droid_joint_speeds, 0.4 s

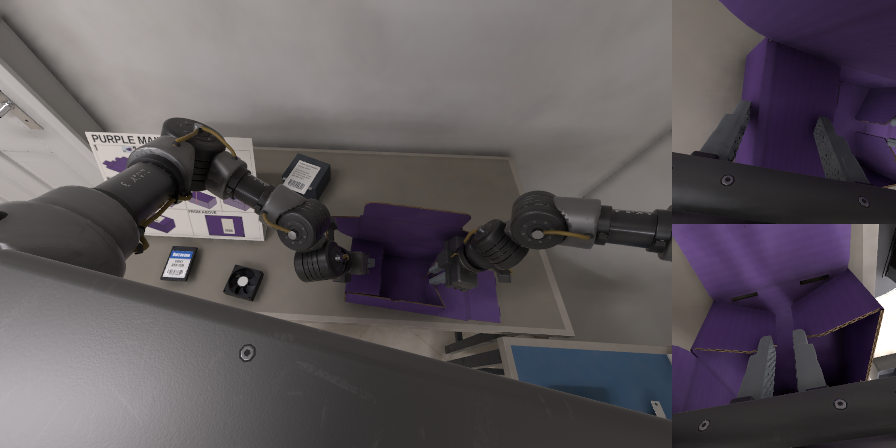R joints 74 35 -113 109 -47 -16 61, 410 -169 877, -2 28 -96, -100 -8 -1, 19. L joints 64 18 -113 117 -40 -61 -12, 397 27 885, 44 -33 -84, 0 -93 36, 62. Torso joints 871. Base. Camera 115 16 1551, 49 12 -86, 24 -97 0

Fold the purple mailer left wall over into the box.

[0.00, 0.00, 0.00, 0.00, 0.00, 0.00, 0.00, 0.83, 0.19, -0.78, -0.28, -0.48, -1.16, 0.46, 1.33, 0.44, -0.001, 0.000, 0.000, 0.000]
